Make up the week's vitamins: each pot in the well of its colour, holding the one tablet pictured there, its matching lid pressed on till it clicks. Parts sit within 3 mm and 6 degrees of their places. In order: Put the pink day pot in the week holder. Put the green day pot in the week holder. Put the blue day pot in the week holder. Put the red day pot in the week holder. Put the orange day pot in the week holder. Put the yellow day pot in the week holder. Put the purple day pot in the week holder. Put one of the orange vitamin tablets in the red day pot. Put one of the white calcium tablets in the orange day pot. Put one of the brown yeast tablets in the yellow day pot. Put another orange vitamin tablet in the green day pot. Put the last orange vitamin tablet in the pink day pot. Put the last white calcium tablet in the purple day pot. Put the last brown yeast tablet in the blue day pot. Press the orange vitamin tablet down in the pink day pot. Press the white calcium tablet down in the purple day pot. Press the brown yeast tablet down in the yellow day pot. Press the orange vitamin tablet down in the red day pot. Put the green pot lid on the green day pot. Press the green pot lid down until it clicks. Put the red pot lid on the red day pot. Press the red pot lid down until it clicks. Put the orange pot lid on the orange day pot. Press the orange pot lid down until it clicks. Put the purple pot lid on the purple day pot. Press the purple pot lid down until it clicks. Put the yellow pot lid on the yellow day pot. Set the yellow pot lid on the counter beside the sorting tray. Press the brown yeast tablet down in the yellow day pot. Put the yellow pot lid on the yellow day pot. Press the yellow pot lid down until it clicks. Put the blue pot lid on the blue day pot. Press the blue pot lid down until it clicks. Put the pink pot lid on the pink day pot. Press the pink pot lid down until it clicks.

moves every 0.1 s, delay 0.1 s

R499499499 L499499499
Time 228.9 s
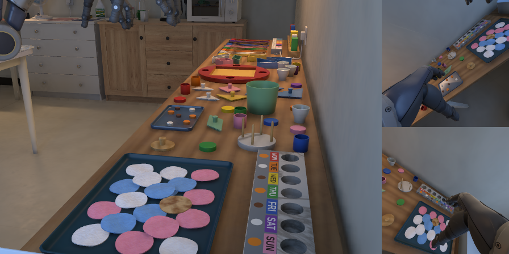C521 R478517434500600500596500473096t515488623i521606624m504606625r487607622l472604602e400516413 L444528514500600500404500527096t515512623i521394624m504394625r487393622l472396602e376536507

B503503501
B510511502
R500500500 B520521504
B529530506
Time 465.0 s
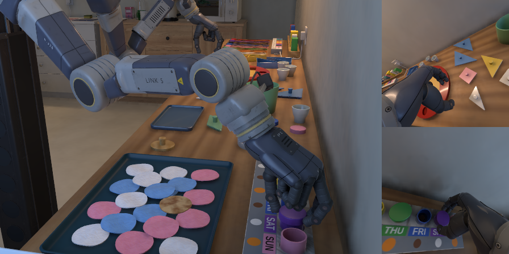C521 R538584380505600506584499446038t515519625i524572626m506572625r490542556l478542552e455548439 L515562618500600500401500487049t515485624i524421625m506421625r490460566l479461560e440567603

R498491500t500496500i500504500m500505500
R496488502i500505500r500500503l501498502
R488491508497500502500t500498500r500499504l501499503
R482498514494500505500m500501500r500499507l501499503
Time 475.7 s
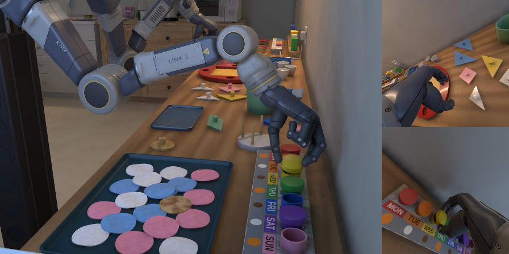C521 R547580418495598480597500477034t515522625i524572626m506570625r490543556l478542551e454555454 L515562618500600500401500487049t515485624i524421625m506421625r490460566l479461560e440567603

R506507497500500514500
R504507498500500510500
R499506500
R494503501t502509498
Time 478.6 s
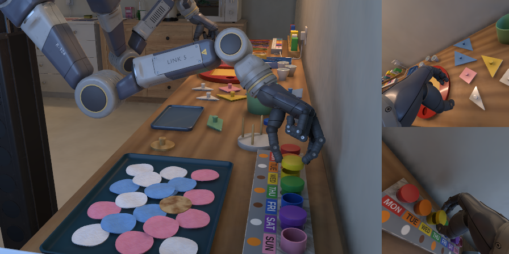C521 R547579418496591459597494478034t516522624i524572626m506569625r490543556l478542551e451558456 L515562618500600500401500487049t515485624i524421625m506421625r490460566l479461560e440567603

R499500499501500501500
R503504499501500506500
R505507498502500511500
R504508499502500509500
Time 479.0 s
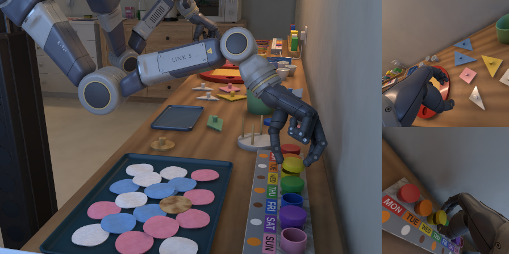C521 R548581418490591460597501478034t515522624i524572626m506570625r490543556l478542551e453557456 L515562618500600500401500487049t515485624i524421625m506421625r490460566l479461560e440567603

R500506500
R494503501500500499500
R490501501499500497500
R492501500498500493500
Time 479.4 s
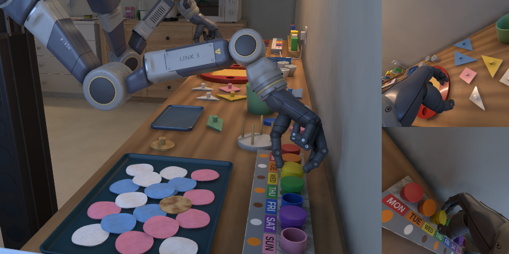C521 R547583419486591461597505477034t515522624i524572626m506570625r490543556l478542551e455554456 L515562618500600500401500487049t515485624i524421625m506421625r490460566l479461560e440567603

R495502500498500489500
R498503499499500492500t501510499i499492498m500497499
R501503498499500496500t501511499m500496499
Rt501512498i499491498m500495499
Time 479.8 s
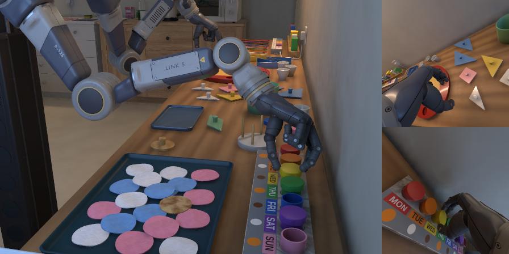C521 R547584419497591459597493478034t515522624i524571625m506570625r490543556l478542551e449560457 L515562618500600500401500487049t515485624i524421625m506421625r490460566l479461560e440567603

Rt502512498i499493499m500497499
Rt502513498i499492499m500496499
R499502499i499492498
hold
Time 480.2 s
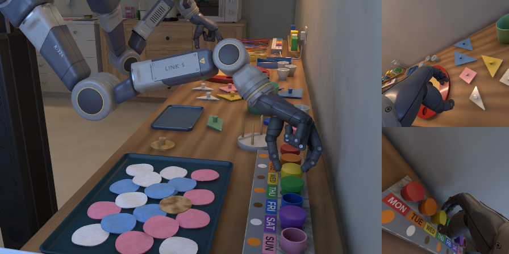C521 R547584419498591458597492478033t514522624i524571626m506569625r490543556l478542551e449560457 L515562618500600500401500487049t515485624i524421625m506421625r490460566l479461560e440567603

R499501499
R499500499
R499497499
R499495499
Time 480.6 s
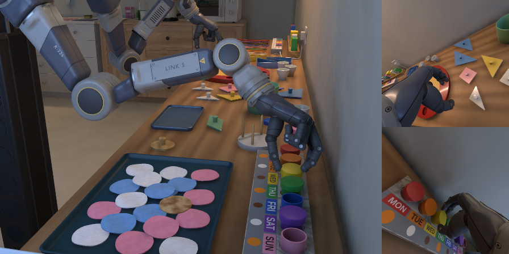C521 R547584419498591458597492478033t514522625i524571625m506569625r490543556l478542551e449560457 L515562618500600500401500487049t515485624i524421625m506421625r490460566l479461560e440567603

R499493499t503511498i499493499m500497499
R499491499t503509498i499494499m500498499
R499490500
R499493500t501509499
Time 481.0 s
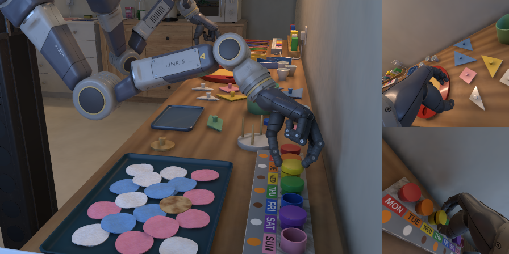C521 R547581418498591459597492478034t515522625i524572625m506569625r490543556l478542551e449560457 L515562618500600500401500487049t515485624i524421625m506421625r490460566l479461560e440567603

hold
hold
hold
R503503499501500508500
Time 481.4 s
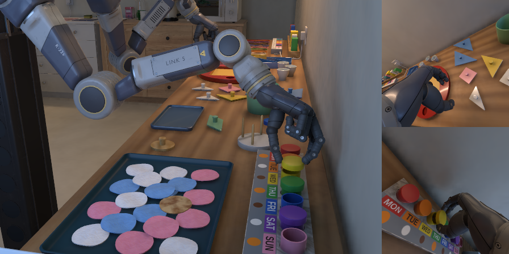C521 R547580419498591459597492478034t515522625i524572625m506570625r490543556l478542551e450559457 L515562618500600500401500487049t515485624i524421625m506421625r490460566l479461560e440567603

R506507498502500514500
R505507499501500510500
R500507500
R494503501500500499500
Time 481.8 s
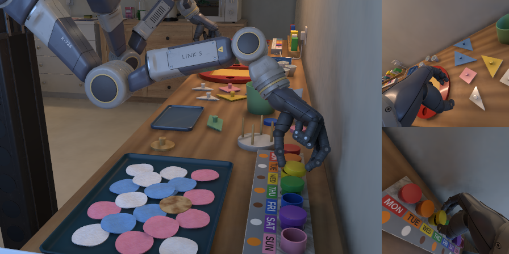C521 R549583418485590460597507478034t515522625i524572625m506570625r490543556l478542551e456553455 L516562618500600500401500487049t515485624i524421625m506421625r490460566l479461560e440567603

R490501501500500497500
R491502500499500493500
R495503499497500490500
R499503499498500492500
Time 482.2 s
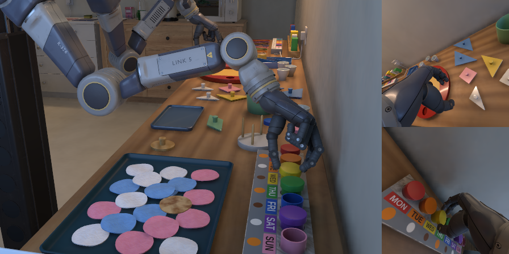C521 R546583419492591459597498478034t515522625i524572625m506570625r490543556l478542551e452557456 L515562618500600500401500487049t515485624i524421625m506421625r490460566l479461560e440567603

R501502499499500496500t501511498i499492499m500496499
Rt501512497i499491498
R500502499t501513497
hold
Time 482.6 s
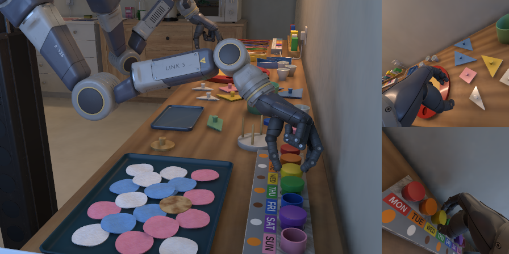C521 R547584419497590457597493478033t515522625i524571625m506569625r490543556l478542551e449560457 L515562618500600500401500487049t515485624i524421625m506421625r490460566l479461560e440567603

Rt502513497i498492498
R499501498
R499499498
R499497498
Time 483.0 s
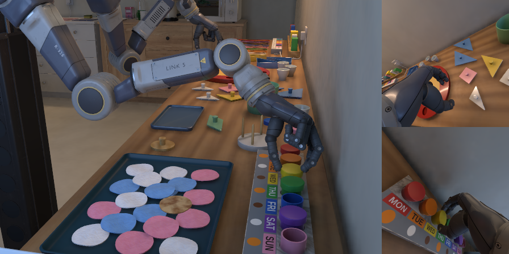C521 R547584419497590457597492478033t514522624i524571625m506569625r490543556l478542551e449560457 L515562618500600500401500487049t515485624i524421625m506421625r490460566l479461560e440567603

R499495499
R499492499t502508499i499493499m500498499
R499490500500500499500
R499490500
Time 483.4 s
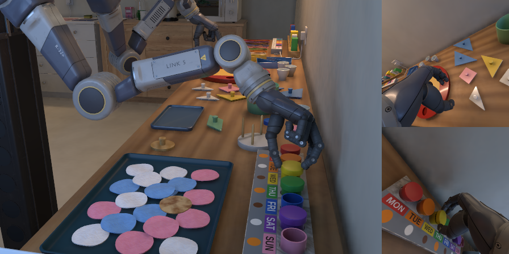C521 R547582418497590457597493478034t515522624i524572625m506569625r490543556l478542551e449560457 L515562618500600500401500487049t515485624i524421625m506421625r490460566l479461560e440567603

R499494500
hold
hold
R503503498502500508500
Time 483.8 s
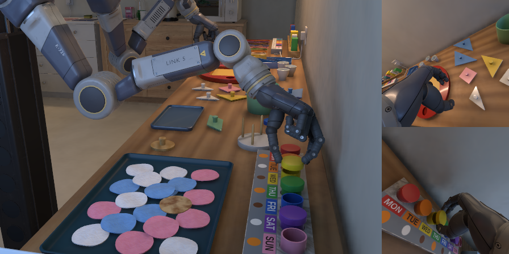C521 R547580419497590457597492478034t515521624i524571626m506569625r490543556l478542551e450559457 L515562618500600500401500487049t515485624i524421625m506421625r490460566l479461560e440567603

R507507498503500514500
R505507499502500510500t501510498
R499507500
R494503501500500499500
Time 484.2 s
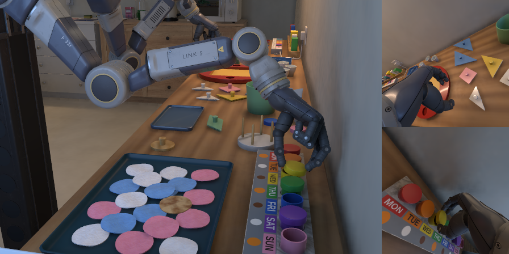C521 R549582418485590460597506477034t515521624i524571626m506569625r490543556l478542551e457553455 L515562618500600500401500487049t515485624i524421625m506421625r490460566l479461560e440567603

R490501501499500497500t500509499
R492502501498500493500
R496503500498500490500
R499503499498500492500
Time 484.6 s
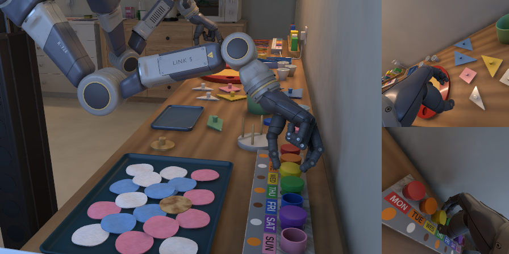C521 R546584419492590458597499478034t514522625i524571626m506570625r490543556l478542551e452557456 L515562618500600500401500487049t515485624i524421625m506421625r490460566l479461560e440567603

R500502498499500496500t502511498i499492498m501496499
R500502498t502512497
Rt503513497i499492498m500496499
hold
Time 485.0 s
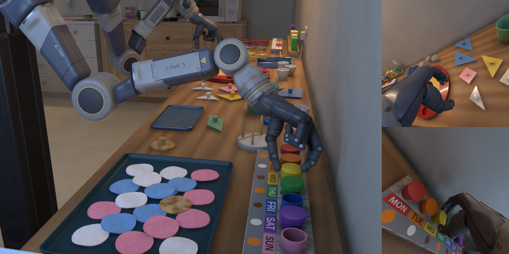C521 R547584419497590457597493478034t514522624i524571625m506569625r490543556l478542551e449560457 L515562618500600500401500487049t515485624i524421625m506421625r490460566l479461560e440567603

hold
hold
R499499499
R499497499
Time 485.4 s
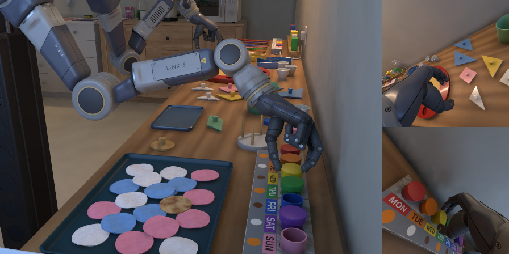C521 R547584419497590457597493478033t514522624i524571625m506569625r490543556l478542551e449560457 L515562618500600500401500487049t515485624i524421625m506421625r490460566l479461560e440567603

R499495499
R499492499500500499500t501509499i499494499m500498499
R499490499
R499490500
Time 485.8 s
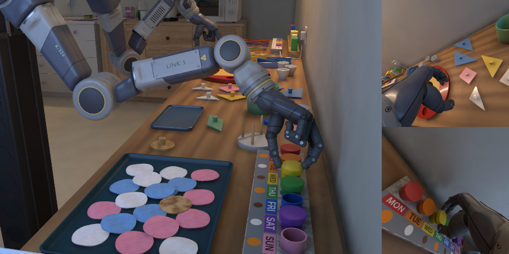C521 R547582419497590457597492478034t515522624i524571625m506570625r490543556l478542551e449560457 L515562618500600500401500487049t515485624i524421625m506421625r490460566l479461560e440567603

R499494500i499493499
hold
hold
R499494490502503500500
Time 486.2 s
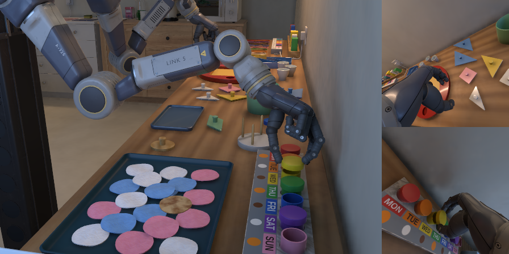C521 R547580419497590457597492478034t515522625i524572626m506570625r490543556l478542551e450559457 L515562618500600500401500487049t515485624i524421625m506421625r490460566l479461560e440567603

R499489479504507499500
R499490465505510498500
R498493455506511498500
R498496449507511498500
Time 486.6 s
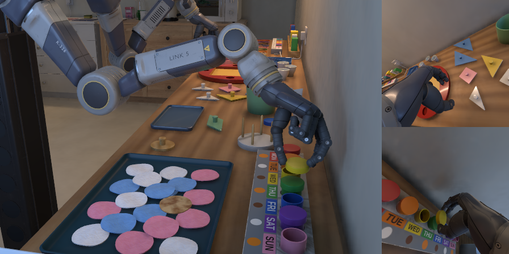C521 R547576407494593463594493466034t515522625i524572626m506570625r490543556l478542551e453556454 L515562618500600500401500487049t515485624i524421625m506421625r490460566l479461560e440567603

R498500450507511497500
R498503461506510497500
R498505474504508497500t502511498i499492498m500497499
R498503487t502509498i499493498
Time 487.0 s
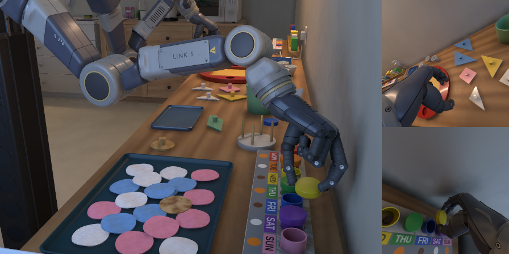C521 R546577389492596474587494451034t515522625i524572626m506570625r490543556l478542551e458548446 L515562618500600500401500487049t515485624i524421625m506421625r490460566l479461560e440567603

R498500496500501499500
hold
R499500500m500498500
hold
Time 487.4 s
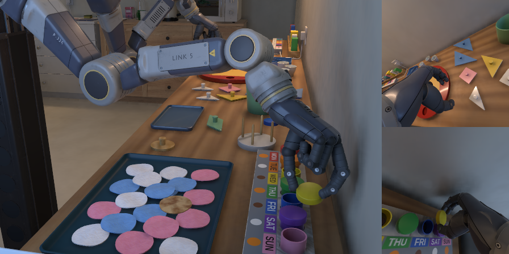C521 R546578387493596475586493449034t515521624i524571625m506569625r490543556l478542551e458548444 L515562618500600500401500487049t515485624i524421625m506421625r490460566l479461560e440567603

R498499502
R495496509499499501500
R491493519498498502500
R485493531497498501500
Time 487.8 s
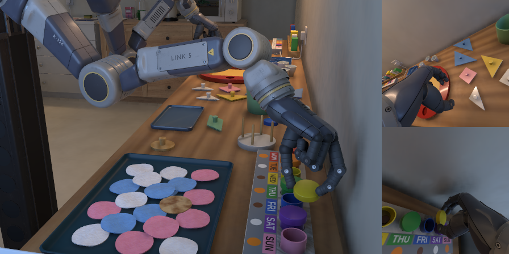C521 R545577389492596473586493450034t515522624i524571625m506569625r490543556l478542551e457549445 L515562618500600500401500487049t515485624i524421625m506421625r490460566l479461560e440567603

R480495541497498501500
R478497546498497502500t501511498i499492499m500497499
R477499547498497502500t501512498m500496499
R476500547498498502500t501513498
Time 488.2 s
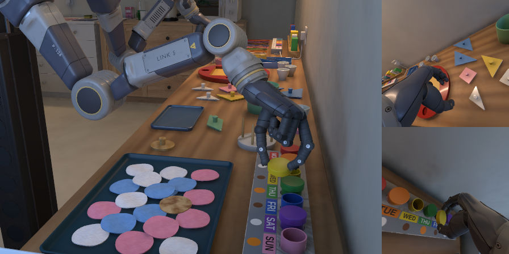C521 R536575408492595469588493454034t515522624i524571625m506569625r490543556l478542551e450558453 L515562618500600500401500487049t515485624i524421625m506421625r490460566l479461560e440567603

R476501547498498502500i499491498
R477502548498498502500m500496498
R477503548498498502500
R477504548498498502500
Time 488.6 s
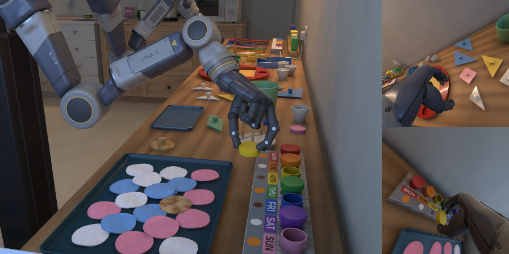C521 R526575429491593465590493457033t515522625i524571625m506570625r490543556l478542551e441566461 L515562618500600500401500487049t515485624i524421625m506421625r490460566l479461560e440567603

R477505547497498502500
R477507547497498502500
R477509546498497502500
R478513544498497502500
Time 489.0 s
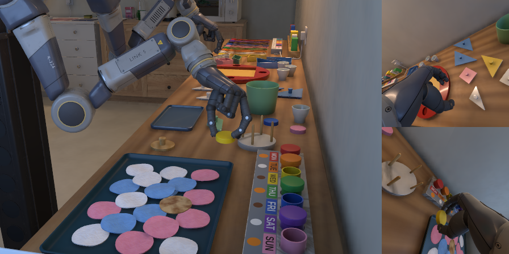C521 R517578450490591460592493461033t515522625i524571625m506570625r490543556l478542551e432571467 L515562618500600500401500487049t515485624i524421625m506421625r490460566l479461560e440567603

R480518539497497501500
R488523524498498501500
R495525509
R499520501t501511498i499493499
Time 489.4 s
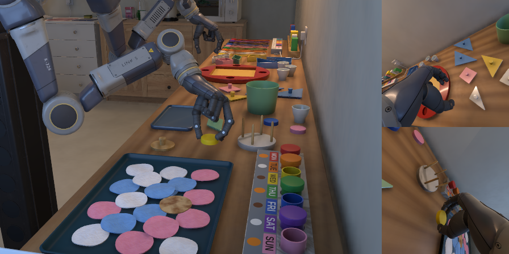C521 R510587464490590457593493464033t515522625i524571625m506570625r490543556l478542551e424573469 L515562618500600500401500487049t515485624i524421625m506421625r490460566l479461560e440567603

R499513499500500500500t501509498m500497499
R499507499
R499505500t501507499i499495499m500498500
Rt500502500i500498500m500499500
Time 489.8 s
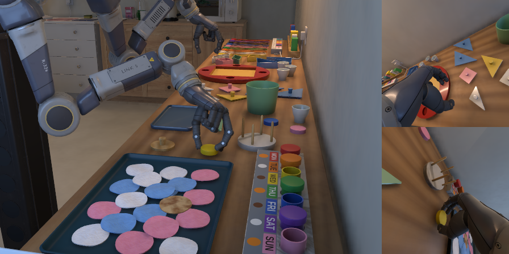C521 R510592464490590457593493464034t514522624i524571626m506570625r490543556l478542551e422574469 L515562618500600500401500487049t515485624i524421625m506421625r490460566l479461560e440567603

R499501499t500499500i500501500m500501500
Rt500498500i500502500m500503500
Rt500497500i500503500m500504500
Rt500496500i500504500m500505500
